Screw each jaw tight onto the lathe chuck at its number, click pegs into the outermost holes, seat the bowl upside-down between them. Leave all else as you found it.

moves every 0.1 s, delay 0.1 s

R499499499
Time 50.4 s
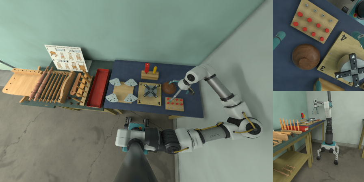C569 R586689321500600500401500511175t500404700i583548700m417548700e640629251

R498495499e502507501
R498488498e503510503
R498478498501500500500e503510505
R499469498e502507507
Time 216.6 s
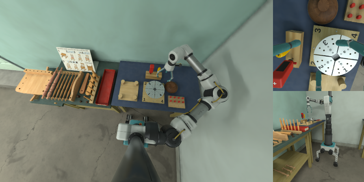C569 R569697363500600501456501410097t500446700i546527700m451529700e626639295

R539535448499474500500t500512500i489494500m510494500
R538538448499475500500t500512500i489494500m510494500
R536543451499476500500t500512500i489494500m511494500
R534548453500477500500t500513500i489494500m511494500
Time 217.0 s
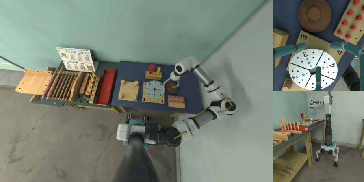C569 R582708347500600500484500401067t500461700i533519700m463521700e637646278

R530553458500479500500t500506500i495497500m511494500
R526557463500482500500t500505500i496498500m505497500
R520556472500486499500t500502499m501499499
R513552481500491499500t500508498i492495498m507496498
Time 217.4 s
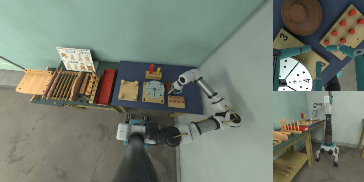C569 R592724333500600500507500400043t500472700i524514700m476514700e643652261

R507540489500495500500t500501500i499499500m503498500
R502528494
R500515497500499500500i503502501
R499507498
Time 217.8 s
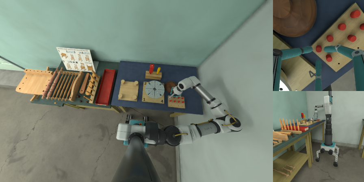C569 R596739329500600500515500401036t500476699i521512699m479512700e644656255

hold
hold
hold
R499505500t500503500i497499500m503498500
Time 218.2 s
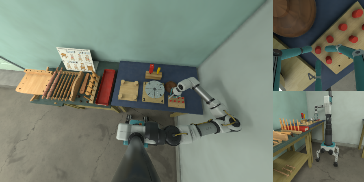C569 R596741328500600500516500401037t500475700i522512700m478512700e644656255

R499511501t500505500i495497500m505497500e500498502
R499514500t500506500m505497500e500499501
R499512500t500506500i496497500m505497500
R499508499t500505500i496497500m505497500
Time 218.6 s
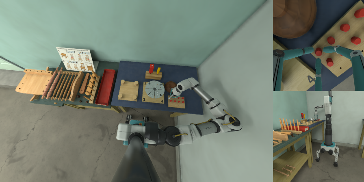C569 R596744328500600500516500401026t500481700i517510700m483509700e644655255

Rt500506500i495498500m505497500
Rt500505500i495498500m505497500
Rt500506500i495498500m505497500
Rt500506498i493495497m508496497
Rt500515493i480488490m520489490
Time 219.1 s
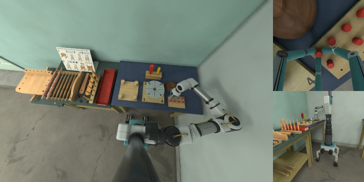C569 R596745328500600500516500401015t500487700i513508700m488507700e644655256

Rt500525488i469481483m532482482
Rt500526488i466481482m534481481
R499496499
R499493500t500524490m533480482
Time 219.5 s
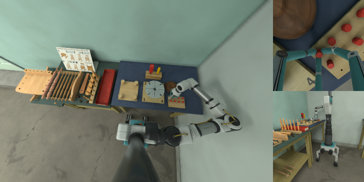C569 R596745328500600500516500401011t500489698i512507699m490506699e644655256

R499489500
R499486500
R498479500
R494472500
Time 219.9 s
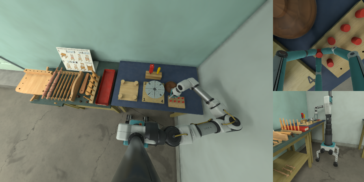C569 R596743329500600500516500401011t500490698i511507699m490506699e644655255

R484460505
R472452510
R455448517
R440451523
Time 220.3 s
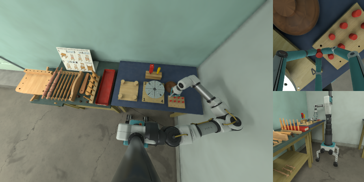C569 R593733330500600500516500401011t500490698i511507699m490506699e644653258

R428458527e476481568
R422467530
R418475531
R417481531t500523491i466481482m534481482
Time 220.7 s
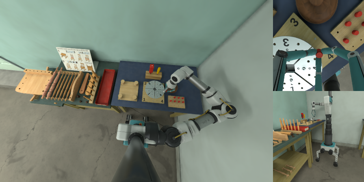C569 R573719338500600500516500401011t500490698i511507699m490506699e637647277

R417489531
R418495530e446491565
R426504527
R437509523
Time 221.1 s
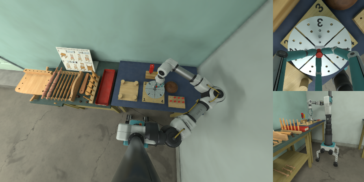C569 R548714348500600500516499401011t500489698i511507699m490506699e622644301

R456514515
R474514509
R488510504
hold
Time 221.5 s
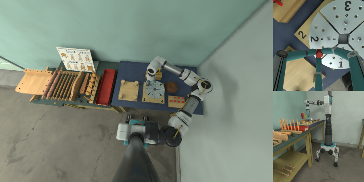C569 R532719354501600499516499401011t500489698i511507699m490506699e610645313

R498501500
hold
Ri465482481m534481481
hold
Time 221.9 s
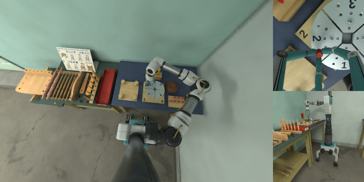C569 R531721355500600500516500401011t500489698i511507699m490506699e610646314

R499501500499500500500
R498503501496500500500
R498505501494500500500
R498506501
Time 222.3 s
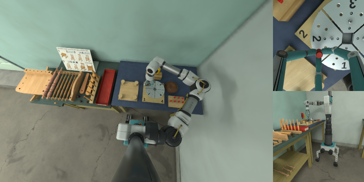C569 R531721355500600498516498401011t500490698i511507699m490506699e609646314

R498507500
R499507499
R499508499
R499509499
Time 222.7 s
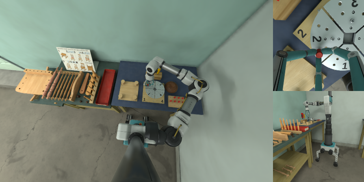C569 R531723355500600495516495401011t500490698i511507699m490506699e608648315

R499510499
R499511499
R499511499
Rt500522492i466482482m535482482
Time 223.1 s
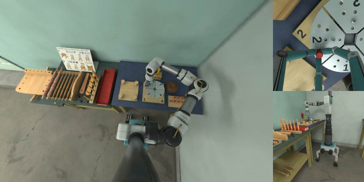C569 R531725355500600495516495401011t500490698i511507698m490506699e608649316

hold
Rt500524490i467480484m533481483
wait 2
R499505499t500512496i483490493m517490493
R499502499t500500501i499500500m500500501
R499500499t500499500i501500500m499500500
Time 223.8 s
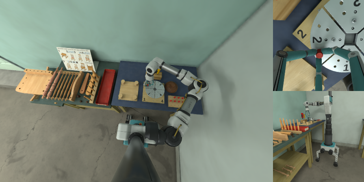C569 R531725356500600495516495401011t500490698i512507698m490507699e608649316

R499497498t500498500i501500500m499500500
R499491498t500498499i501500500m499501499
R501484497t500498500i502501500m499501500
R507479494t500490501i507504500m492505500
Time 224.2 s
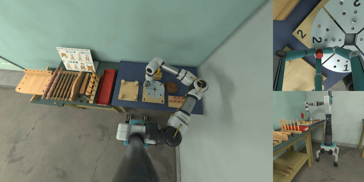C569 R531725355500600494516494401017t500487698i514508699m487508699e608649315

R516477489t500490501i507504500
R533480479501500500500t500492501m493503500
R548485470m497501500
R562492461501500500500t500498500
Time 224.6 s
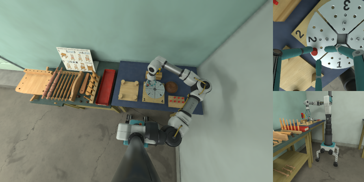C569 R535719352500600495516495401035t500477699i521512699m479512699e612646311

R570498456501500500500t500499500e558504433
R574505454501500499500e556507425
R574510454501500499500e553509417
R573515454501500499500
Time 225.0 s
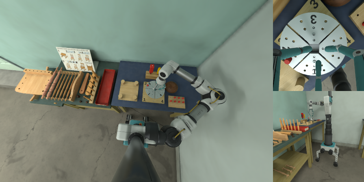C569 R556716340499600497516497401037t500475699i521513699m478512699e629645292

R572520454502500499500
R569528456
R565535459
R553540466501500499500
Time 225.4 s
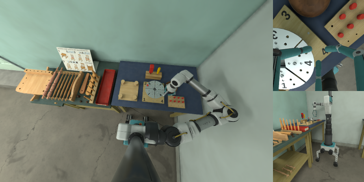C569 R579724327500600499516499401037t500475699i521513699m478513699e642651266

R540541474
R524536483
R512527491
R505516496
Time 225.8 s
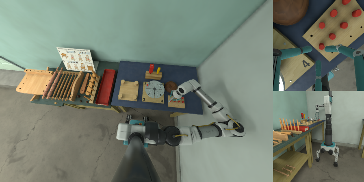C569 R593737319500600500516500401037t500475699i521513699m478513699e645655248

R501507498500500500500
hold
hold
hold
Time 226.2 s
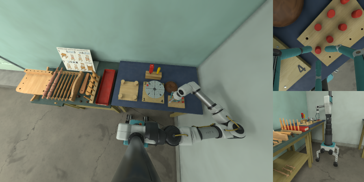C569 R595741318500600500516500401037t500475699i521513699m478512699e646655246

hold
hold
R499499500
hold
hold
R498499500
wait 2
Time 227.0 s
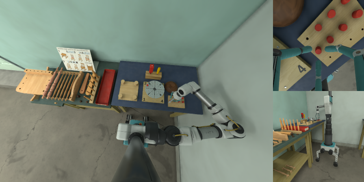C569 R595741318500600500516500401037t500475699i521513699m478512699e646656246

hold
R499505499t500504500i497498500m504498500
R499511499
R499515499t500504500m504498500
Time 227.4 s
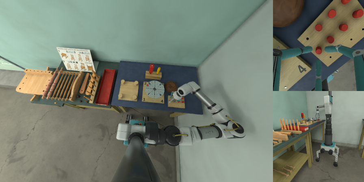C569 R595742318500600500516500401033t500477699i520512699m480511699e646656247

R499514499t500504500i497498500m504498500
Rt500504500m504498500
Rt500504500i497498500m504498500
Rt500504500i497498500m504498500
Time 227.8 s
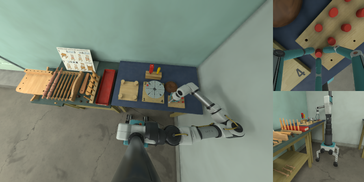C569 R595746318500600500516500401023t500482699i516509699m485509699e646656247

Rt500504500m504498500
R499499499t500504500i497498500m504498500
Rt500504500m500499500
Rt500499500i497498501m499500500
